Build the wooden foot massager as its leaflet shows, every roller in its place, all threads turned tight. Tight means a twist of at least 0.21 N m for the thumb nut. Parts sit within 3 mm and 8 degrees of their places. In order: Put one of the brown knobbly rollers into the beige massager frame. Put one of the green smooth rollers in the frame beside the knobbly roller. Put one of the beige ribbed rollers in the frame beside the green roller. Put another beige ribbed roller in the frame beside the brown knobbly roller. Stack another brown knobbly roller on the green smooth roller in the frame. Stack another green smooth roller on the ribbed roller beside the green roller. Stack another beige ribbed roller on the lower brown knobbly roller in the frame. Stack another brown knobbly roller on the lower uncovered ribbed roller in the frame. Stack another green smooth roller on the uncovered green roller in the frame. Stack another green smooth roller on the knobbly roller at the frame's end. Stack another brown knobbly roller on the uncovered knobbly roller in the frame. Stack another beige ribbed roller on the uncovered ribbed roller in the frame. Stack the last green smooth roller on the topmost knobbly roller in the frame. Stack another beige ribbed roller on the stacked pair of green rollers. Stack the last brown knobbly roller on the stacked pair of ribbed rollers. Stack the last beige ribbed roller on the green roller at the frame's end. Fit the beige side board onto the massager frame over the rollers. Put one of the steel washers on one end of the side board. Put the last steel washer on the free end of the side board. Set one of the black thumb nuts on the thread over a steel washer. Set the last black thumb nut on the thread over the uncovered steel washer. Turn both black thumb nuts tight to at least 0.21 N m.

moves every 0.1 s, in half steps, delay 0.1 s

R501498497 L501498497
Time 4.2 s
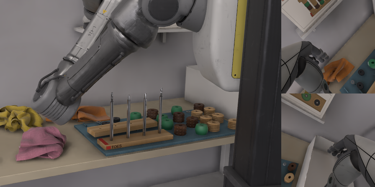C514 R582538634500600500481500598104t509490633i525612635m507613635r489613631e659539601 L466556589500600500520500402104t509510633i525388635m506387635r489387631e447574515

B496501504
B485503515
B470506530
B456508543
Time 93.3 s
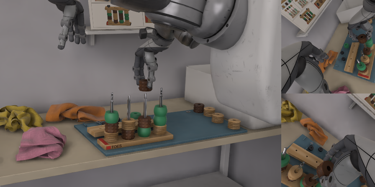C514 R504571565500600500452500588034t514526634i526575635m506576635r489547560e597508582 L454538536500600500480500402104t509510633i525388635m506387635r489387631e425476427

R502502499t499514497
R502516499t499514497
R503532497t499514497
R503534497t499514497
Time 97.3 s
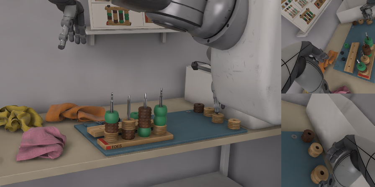C514 R571604617500600500537500593053t513516634i526586635m506586635r489543571e645521580 L455538536500600500480500402104t509510633i525388635m506387635r489387631e425476427

hold
hold
hold
R499498498
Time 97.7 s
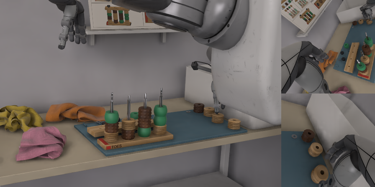C514 R571604617500600500537500593053t513516634i526586635m506586635r489543571e644521580 L455538536500600500480500402104t509510633i525388635m506387635r489387631e425476427

hold
hold
hold
R504518498t501503500i500497500m500497500
R504536498t501507500i500493500m500493500
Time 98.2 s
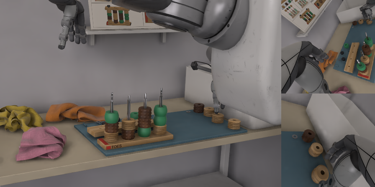C514 R571604617500600500537500593053t513516634i526586635m506586635r489543571e644521580 L455538536500600500480500402104t509510633i525388635m506387635r489387631e425476427

R504540498t502510500i500490500m500491500
R504530498t502510500i500489500m500490500
R504516498t500502500i500499500m500499500
Rt500506499i499499499m500498499r500501498
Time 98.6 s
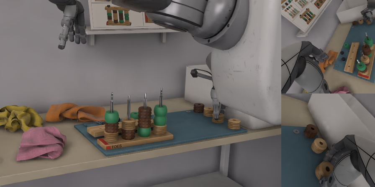C514 R571611617500600500537500593036t514524634i526576635m506577635r489543571e643526580 L455538536500600500480500402104t509510633i525388635m506387635r489387631e425476427

Rt501512498i499497499m500495498r500500497
Rt501513497i499494499m500493498r500500497
Rt501514497i499492499m500491498r500500497
R501492497t501514497r500500497
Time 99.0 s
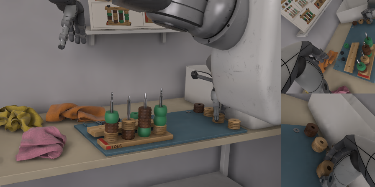C514 R571612617500600500537500593034t515526634i525576635m506577635r489543568e643526580 L455538536500600500480500402104t509510633i525388635m506387635r489387631e425476427

R499460498500498500500t500514497r500500497e502472506
R499424498500494500500t500514497r500501497e509452507
R495398493500488500500t500514497r500501497e518438506
R485396485500480500500t500514497r500501497e515440505
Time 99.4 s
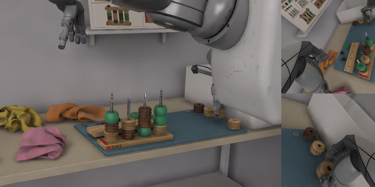C514 R571604617500600500536500593033t515526634i525575635m507577635r489544564e645521580 L455538536500600500480500402104t509510633i525388635m506387635r489387631e425476427

R456414467500476500500t500514497e492456508
R431440449500474500500t500514497r500501498e462478512
R415456438500474500500t500514497e447490514
R414460436500476500500t500514497r500502499e443490513
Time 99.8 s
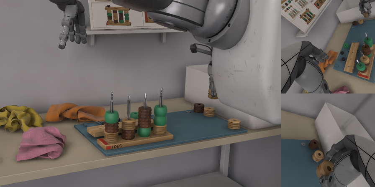C514 R563587611500600500520500598033t515526634i525575635m507576635r489545561e644512582 L455538536500600500480500402104t509510633i525388635m506387635r489387631e425476427

R415462434498476501500t500514497e436490512
R415460434498474501500t500514497e430492510
R416460436500474500500t500514497e430490508
R416462436500474500500t500514497e426492505
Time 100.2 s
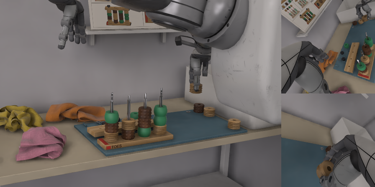C514 R545579598500600500502500600033t515526634i525575635m507576635r489547560e631510584 L454538536500600500480500402104t509510633i525388635m506387635r489387631e425476427

R416462436500476500500t500514497e427488503
R415462434498476501500t500514497e424488500
R415466434498474501500t500514497e420484497
R416470436500474500500t500514497e421490492
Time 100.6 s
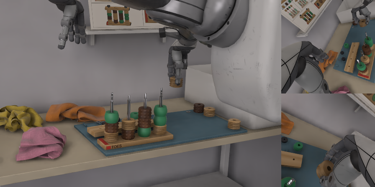C514 R527572584500600500484500599033t515526634i525575635m507576635r489547560e616507585 L454538536500600500480500402104t509510633i525388635m506387635r489387631e425476427

R414478434501476502500t500514497i500494499e415492488
R412490431499476503500t500514497
R415502432498474501500t499514497
R416500436501476502500t499514496
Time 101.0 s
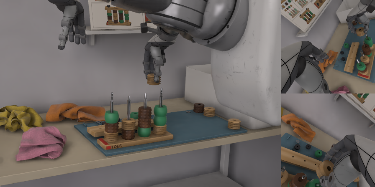C514 R508568571500600500467500594033t515526634i526574635m507576635r489547560e598506582 L454538536500600500480500402104t509510633i525388635m506387635r489387631e425477427

R432514446501480502500t499514496e432512477
R453520461501486502500t499514496
R479514481t499514497
R497506493t499514497
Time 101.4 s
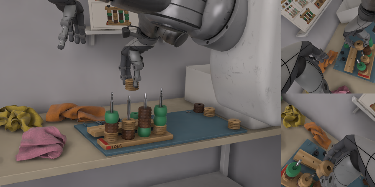C514 R493570560501600501454500589033t515526633i526574635m507577635r489547560e584507578 L454538536500600500480500402104t509510633i525388635m506387635r489387631e425477427

Rt499514497
Rt499514497
Rt499514497
R502498499t499514497
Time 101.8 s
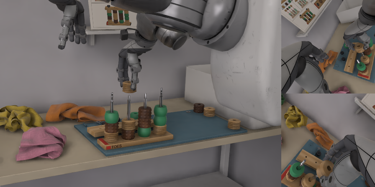C514 R492571559500600500453500588033t515526634i526574635m507576635r489547560e583508578 L455538536500600500480500402104t509510633i525388635m506387635r489387631e425477427

Rt499514497
R504498500t499514497
Rt499514497
Rt499514497
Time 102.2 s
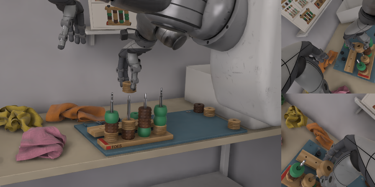C514 R492571559500600500453500588033t515526634i526574635m507576635r489547560e583508578 L454538536500600500480500402104t509510633i525388635m506387635r489387631e425477427

Rt499514497
Rt499514497
R503506497t499514497
R501522493t499514497
R501534493t499514497
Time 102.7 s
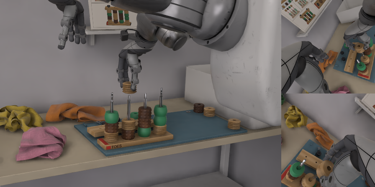C514 R492572559500600500453499588033t515526634i526574635m507576635r489547560e583509578 L454538536500600500480500402104t509510633i525388635m506387635r489387631e425477427

R503532497t499514497
R502536499t499514497
R504552498t499514497e498532494
R504566498t499514497e497538493
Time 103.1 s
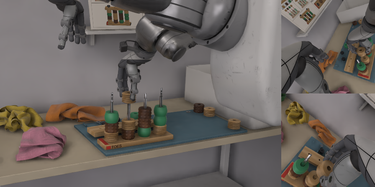C514 R492581558500600500453500588033t515526634i526574635m507576635r489547560e583514577 L454538536500600500480500402104t509510633i525388635m506387635r489387631e425477427

R502564499t499514497
R504550498t499514497
R504522498t499514497
Rt499514497
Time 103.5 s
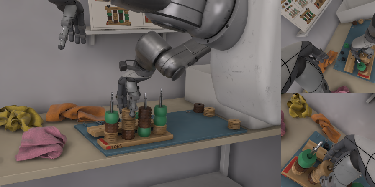C514 R492593558500600500453500588033t515526634i526574635m507577635r489547560e582522575 L454538536500600500480500402104t509510633i525388635m506387635r489387631e425476427

Rt499514497m500491497
Rt499514497
Rt499514497
Rt499511498i499496499m500493498
R502498499t500504500i500499500m500498500
R503492501500498500500t500500499i500501500m500501500
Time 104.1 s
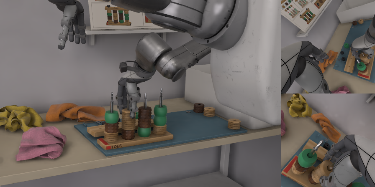C514 R492593558500600500453500588034t514525634i526574635m507576635r489547560e582522575 L454538536500600500480500402104t509510633i525388635m506387635r489387631e425476427

R502460504500494500500t500500499
R504424514500490500500t500499500i500501500m500501500e515446515
R507412536500480500500i500501500m500501500e536432524
R509422563498472501500t500498500i500504500m500503500r500499501e557436528
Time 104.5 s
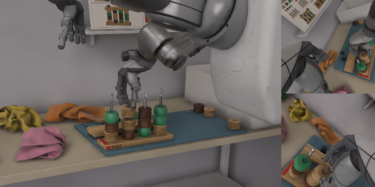C514 R492583560500600501448499586037t514523634i526576636m507578636r489547560e584517577 L454538536500600500480500402104t509510633i525388635m506387635r489387631e425476427

R512462586498468501500t499494500i500508500m500506500r500498505e565462525
R514502600500468500500t499492500i500509500m500507500r500497507
R512538601500468500500r500498507
R512556595500468500500i499503500r500499505
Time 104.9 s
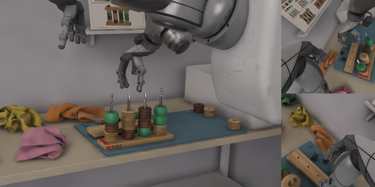C514 R494577578500600500430500572051t513517634i526585636m507585636r489544566e596508582 L455538536500600500480500402104t509510633i525388635m506387635r489387631e425476427

R513566592501466502500r500500504
R512568590501466502500e518524501
R512570590499468503500r500500501e504518498
R513568588500468500500
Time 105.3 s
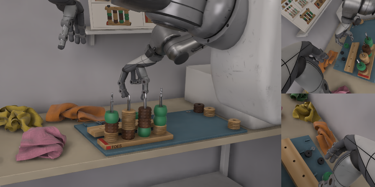C514 R496591597501600500415501553055t513515634i525586636m507586636r489544571e603513583 L454538536500600500480500402104t509510633i525388635m506387635r489387631e425476427

R511564571501474502500
R507554552501480502500
R506536526
hold
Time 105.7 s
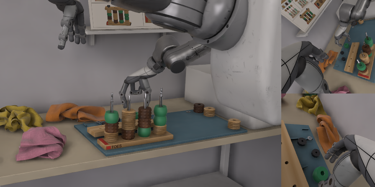C514 R497603611500600499407501537055t513515634i525586636m507586636r489544571e599515582 L454538536500600500480500402104t509510633i525388635m506387635r489387631e425476426

R504500498
hold
hold
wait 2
R503500497
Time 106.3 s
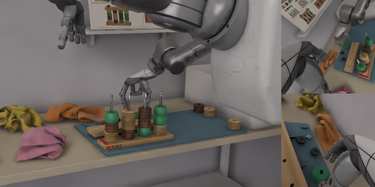C514 R497604612500600500407500537055t513515634i525586636m507586636r489544571e599516582 L454538536500600500480500402104t509510633i525388635m506387635r489387631e425476426

hold
hold
hold
R504518498t501504500i500496500m500496500
R504536498t501507500i500493500m500493500
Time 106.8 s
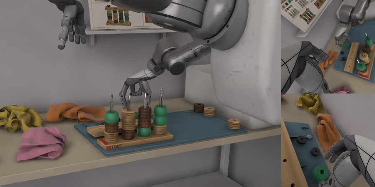C514 R497604612500600500407500537055t513515634i525586636m507586636r489544571e599516582 L454538536500600500480500402104t509510633i525388635m506387635r489387631e425476426

R504540498t502510500i500490500m500490500
R504528498t502510501i500490500
R503514497t501508501i500494500m500494500
Rt500501499i500499499m500498499
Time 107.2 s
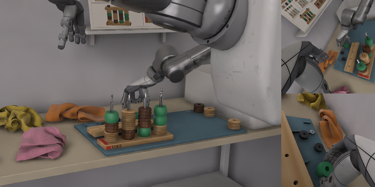C514 R497611612500600499407501537037t514524634i525577636m507577636r489544571e598522581 L454538536500600500480500402104t509510633i525388635m506387635r489387631e425476426

Rt500507498i500497499m500496498r500500498
Rt501513496i499494498m500493497r500500497
Rt501515497i499493499r500500497
R504494494t501516497i499492499m500491498r500500497
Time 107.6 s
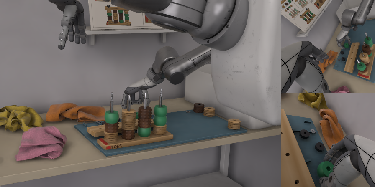C514 R497612611500600500407500537035t514524634i526575635m507576635r489544569e598522580 L454538536500600500480500402104t509510633i525388635m506387635r489387631e425476426

R506466478501508502500t501515497r500500497
R509434459500518500500t501515496i499492498r500500497
R513418438500528500500t501516496r500501497e535476511
R515418422500534500500t501516496i499493498r500501497e525474509
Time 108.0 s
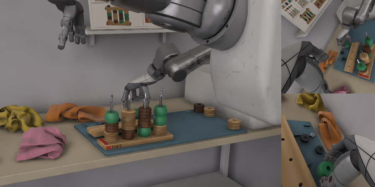C514 R498606608500600500410500543034t514525634i526574636m507575635r489544565e602521582 L454538536500600500480500402104t509510633i525388635m506387635r489387631e425476426

R516420415500538500500t501516496r500501497
R516420415500540500500t501516496
R516420415499538498500t501516496r500501498
R516420415499538498500t501516497
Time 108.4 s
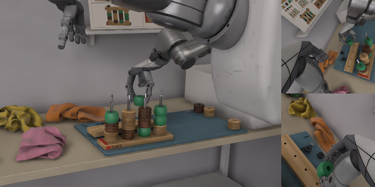C514 R501589591499600500424499565034t514525634i526574635m507575635r489545562e607516583 L454538536500600500480500402104t509510633i525388635m506387635r489387631e425476426

R515422413499538498500t501516497r500501499e464464498
R515430413499536498500t501516497e459464496
R514452420499530498500t501516496e458478494
R512480436499522498500t501516496e462496492
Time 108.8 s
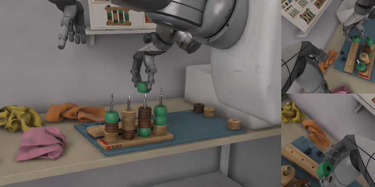C514 R503574574499600500444499583034t514525634i526574635m507575636r489546560e602510583 L454538536500600500480500402104t509510633i525388635m506387635r489387631e425476427

R508496462t501516496
Rt501516496
Rt501516496
R504498498499500498500t501516496
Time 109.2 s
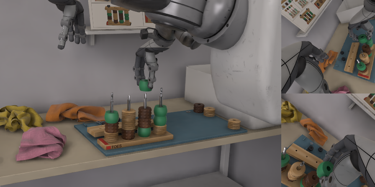C514 R505571565499600500452499588034t514525634i526574635m507575636r489546560e598510582 L454538536500600500480500402104t509510633i525388635m506387635r489387631e425476427

Rt501516497
Rt501516497
R502502499t501516497
R502516499502500499500t501516496
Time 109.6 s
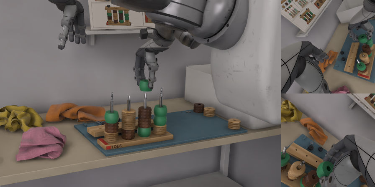C514 R505571565500600500452500588034t514525634i526574635m507575636r489546560e597509582 L454538536500600500480500402104t509510633i525388635m506387635r489387631e425476427

R502532499t501516496
R502534499t501516496
R504532498t501516496
R504540498t501516496
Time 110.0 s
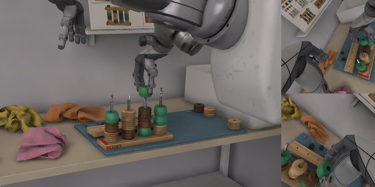C514 R505577565501600501452500588034t514525634i526574635m507575636r489546560e596513582 L454538536500600500480500402104t509510633i525388635m506387635r489387631e425476427

R504550498t501516496e496528495
R502536499t502516496e496522495
Rt501516496e499510498
Rt502516496
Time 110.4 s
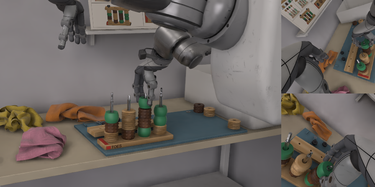C514 R505585565501600501452500588034t514525634i526574635m507575636r489546560e596518581 L454538536500600500480500402104t509510633i525388635m506387635r489387631e425476427

Rt502516497
Rt502516497
Rt502516497
Rt502516496
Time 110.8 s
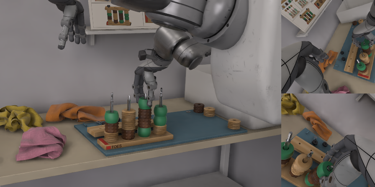C514 R505585565500600501452500588034t514525634i526574635m507575636r489546560e596518581 L454538536500600500480500402104t509510633i525388635m506387635r489387631e425476427

Rt502516496
Rt502516496
Rt502516496
Rt502516497
R503498501
Rt501508499i499496500m500496499
Rt500500499i500500501m500499500
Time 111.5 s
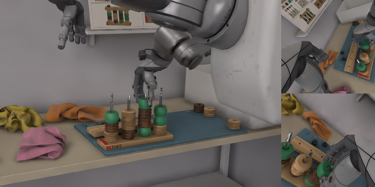C514 R505585565500600501452500588034t514525634i526574635m507575636r489546560e596518581 L454538536500600500480500402104t509510633i525388635m506387635r489387631e425476427

R514486503t500500499i500501500m500501500
R531464513t500500499
R556464524i500501499m500501500
R579490534t500499500m500502500e581484516
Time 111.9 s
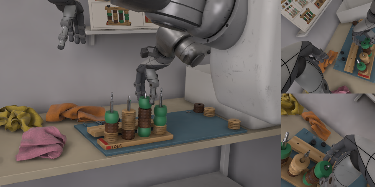C514 R507582567501600501452500588037t514523633i526577636m507576636r489546560e599516582 L454538536500600500480500402104t509510633i525388635m506387635r489387631e425476427

R595516540t499495501i500506500m500506500r500499503e594494512
R597526544t499492501i500509500m500509500r500498506e598502506
R596528542r500497507e602508500
R594528543i500504500r500499506e600504495
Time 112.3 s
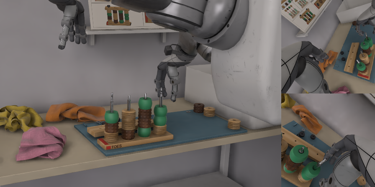C514 R525583575500600501452499588047t513519634i526582635m507582636r489545563e618515584 L455538536500600500480500402104t509510633i525388635m506387635r489387631e425476427

R596528542r500500505e602502489
R596528542r500500503e602496485
R597528544e600496479
R597526544r500500501e594492476
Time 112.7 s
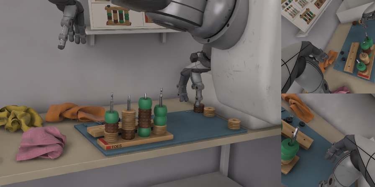C514 R544589584500600501452499588054t513515634i526585635m507586636r489544570e640515582 L454538536500600500480500402104t509510633i525388635m506387635r489387631e425476427

R596528542e588492472
R596528542e584488469
R594528543e579486467
R594528543498502501500e570486466
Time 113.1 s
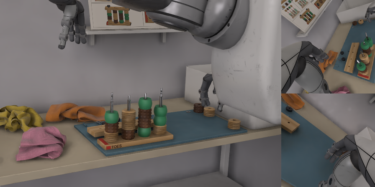C514 R564595593500600501452500588054t513515634i526585635m507586636r489544571e659513576 L455538536500600500480500402104t509510633i525388635m506387635r489387631e425476427

R583530537e558492469
R566532528e542500476
R543526519e522504486
R520514507
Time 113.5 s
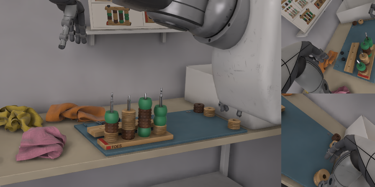C514 R581602601500600500453500588054t513515634i526585635m507586636r489544571e672511570 L455538536500600500480500402104t509510633i525388635m506387635r489387631e425476427

hold
hold
hold
hold
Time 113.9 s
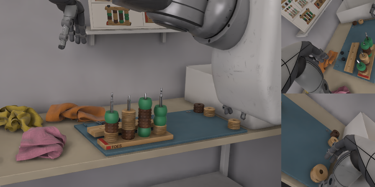C514 R583604602500600500453500588054t513515634i526585635m507586636r489544571e673511569 L455538536500600500480500402104t509510633i525388635m506387635r489387631e425476427

R499498498
R497498499
hold
R499498498
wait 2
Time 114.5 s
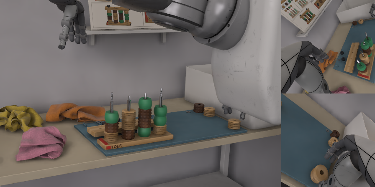C514 R583604602500600500453500588054t513515634i526585635m507586636r489544571e673511569 L455538536500600500480500402104t509510633i525388635m506387635r489387631e425476427

R501518497t501504500i499496500m500496499
R500536496t501507500i499493500m500492499
R500540496t502510500i500490500m500490500
R501530497t502511500i500490500m500490500
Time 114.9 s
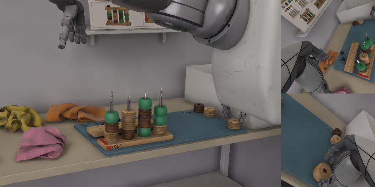C514 R583609601500600500453500588044t514520634i525580635m507580635r489544571e672514569 L455538536500600500480500402104t509510633i525388635m506387635r489387631e425476427

R502516499t501503500i500495500m500495500
Ri500499499m500499499
Rt500508498i499497499m499497499r500500498
Rt501515497i499494499m499495498r500500497
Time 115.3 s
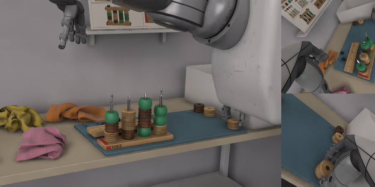C514 R583612602500600500453500588036t514523634i526576635m507576635r489544571e672517569 L455538536500600500480500402104t509510633i525388635m506387635r489387631e425476427

Rt501515497i499493499m500493498r500500497
R499492498t501516497i499491498m500492498r500500497
R491462495t501516497r500500497
R477430488t501515496i499491498r500500497e493458509
